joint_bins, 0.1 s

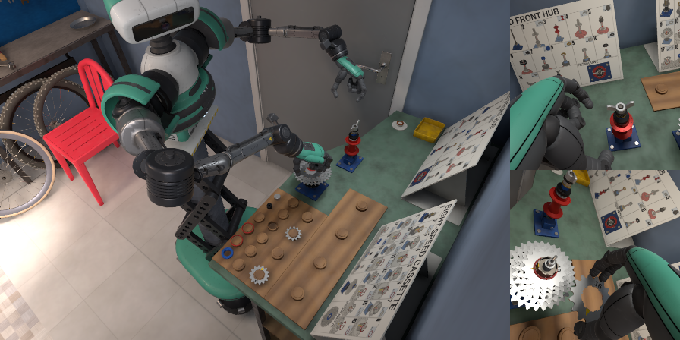R joints 105 49 -118 119 57 -43 56, 451 -80 188, 1 1 -100, 86 52 1, 64, tips 15 7 125, 24 86 126, 6 87 125, -10 42 58, -22 41 53. L joints 45 59 -39 101 79 -60 25, 525 213 251, -8 -42 -90, -98 19 -1, 40, tips 15 -9 117, 15 -85 118, 6 -43 75, -9 -40 66, -21 -39 60. Torso joints 381. Base. Camera 567 -792 995, -26 62 -74, 95 28 -10

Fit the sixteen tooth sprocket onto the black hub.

125 119 133 128 121 113 150 130 128 128 128 128 128 128 128 128 128 128 128 128 128 128 128 128 128 128 128 128 128 128 107 128 128 128 128 128 128 128 128 128 128 128 128 128 128 128 128 128 128 128
